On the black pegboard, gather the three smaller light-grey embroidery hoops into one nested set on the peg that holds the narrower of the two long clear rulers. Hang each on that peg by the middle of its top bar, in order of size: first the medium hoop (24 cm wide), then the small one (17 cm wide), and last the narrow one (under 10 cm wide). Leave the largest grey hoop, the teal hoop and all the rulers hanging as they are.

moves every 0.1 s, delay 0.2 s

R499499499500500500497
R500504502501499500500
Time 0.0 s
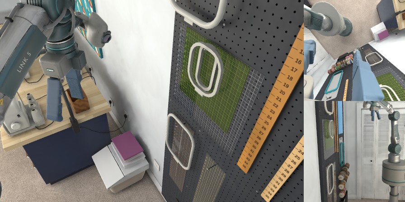C543 R451609369500600500525500597090e420592293

R503513508504496501492
R507525516507493501500
R512535523510491501493
R515542529513490500500
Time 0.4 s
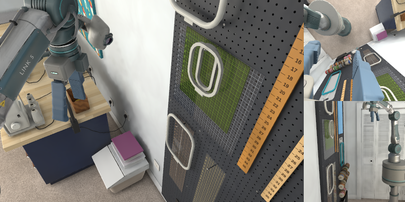C543 R452613371499600503522497598082e420592292

R516546532514490500494
R516546532515490499500
R515547532515491498494
R516546532515492497500
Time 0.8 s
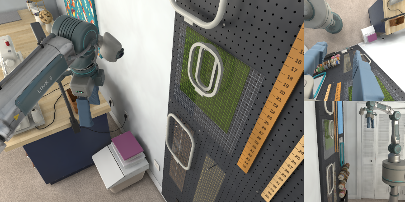C543 R458630383496598519509481598070e419592289

R516547533515493496494
R517547533514494494500
R517547532513495493494
R517546532513495492500
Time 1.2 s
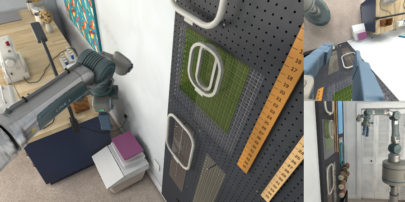C543 R465649397497593538497462593058e420592289

R517546532512496492493
R517546532511496490500
R518546532510497489494
R518546532509497487500
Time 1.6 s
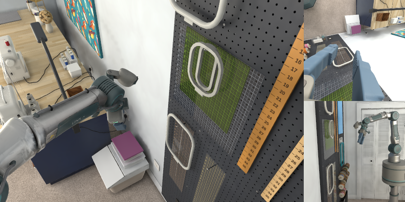C543 R473668410503585552487449585045e423592294

R518546531508498486494
R517547531506499485500
R517547531505499484494
R518546532505499483500
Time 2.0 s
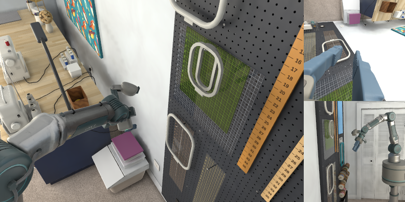C543 R481687423515578561474443578034e428595306

R518546532504499481500
R518546530503500480500
R517545530502500479500
R518543528501501479500
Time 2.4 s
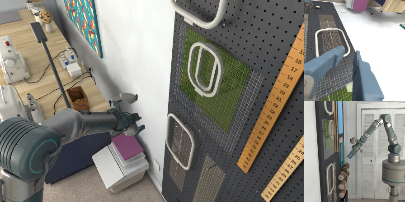C543 R489707435532569565460448575028e435601323

R517541528500501479500
R516539526500502479500
R515537526500502478500
R514536525499503478500
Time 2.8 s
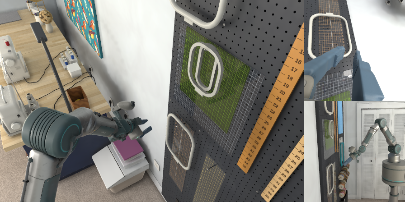C543 R496724447550557565447461575028e440613343

R514535524499503479500
R513533523500504479500
R513531522501504479500
R512530521501505479500
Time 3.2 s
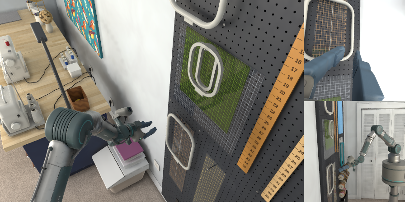C543 R503739456567541562441479578028e441632361

R512529521502505479500
R511528519503506480500
R510525517505507482500
R507519514505506485500
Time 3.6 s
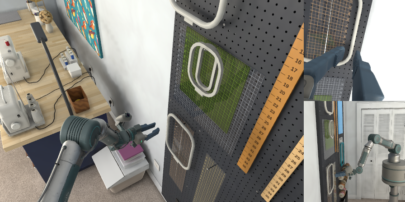C543 R508751465580520557443495582028e441655375

R504513510505504489500
R502507505503502493500
R500502501
hold
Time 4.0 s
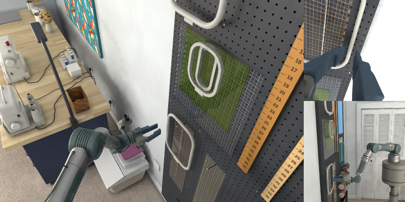C543 R512759470586502551449500586028e441679382

hold
hold
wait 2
R499498498
R498497498
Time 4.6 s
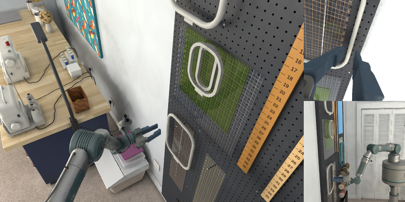C543 R512759470586500551449500586028e441682382

hold
hold
hold
R508500503
R516501507501500500500
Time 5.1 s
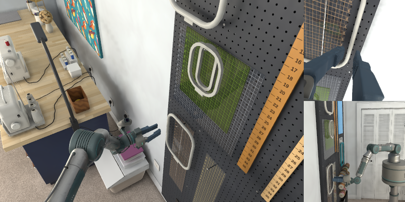C543 R511759470586500551449500586028e441682382

R523502510
R523501512
R521499510
R516498508
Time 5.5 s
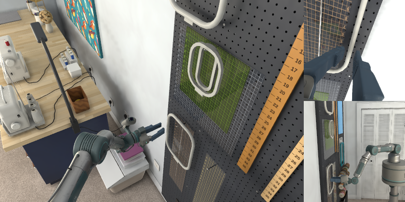C543 R518760474586500550450500586028e444686382

R512498505
R510498504
R509498502
R507499502
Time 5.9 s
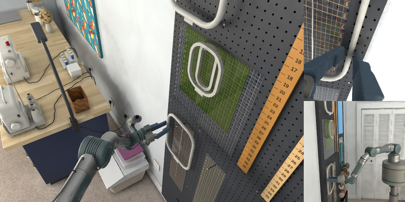C543 R525760477586500550450500586028e447691381

R504499501
R501498500
hold
R498497498500500500472
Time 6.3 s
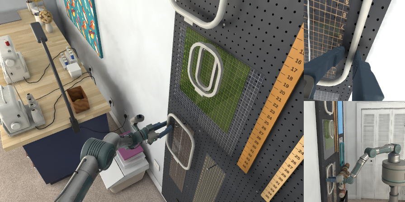C543 R528761478586500551449500586028e449694381

hold
R499498499
hold
hold
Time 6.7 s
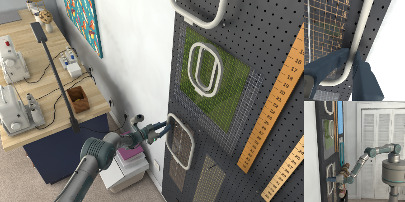C543 R528760478586500551449500586016e449693380

hold
R494494496
R489489493
R483486490
R479488487
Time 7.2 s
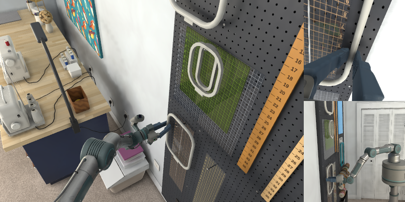C543 R528760478586500551449500586016e449693381

R475493482
R476497476
R490502466
R509506457
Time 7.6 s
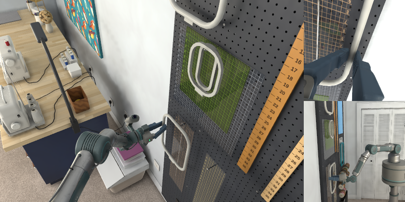C543 R520756473586500551449499586016e445683381

R525509451
R531509451
R531509452
R529509452499500500500
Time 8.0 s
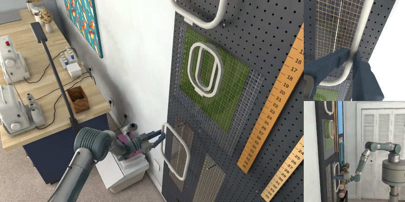C543 R521759458586500551449499586016e449676379

R528509451
R527509451499500500500
R525509453498500500500
R523508457498500501500
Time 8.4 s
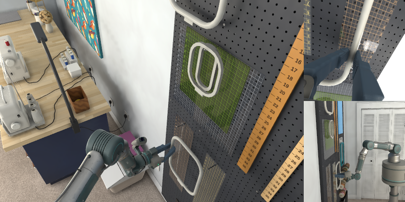C543 R533763439586501552448499586016e461674373

R518505466
R512503477499500500500
R504501488
hold
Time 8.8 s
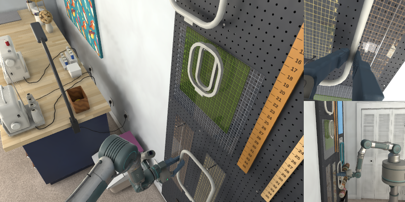C543 R543767422585503552448499585016e472673367

hold
hold
hold
R507498503499500499500
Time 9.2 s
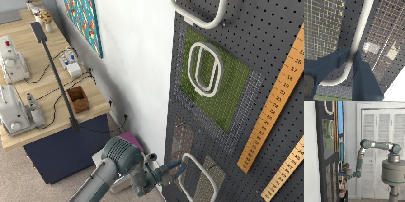C543 R544768419585503552448500585016e474673366

R515498508499501499500
R522498512499502499500
R523498512
R522499509499501499500
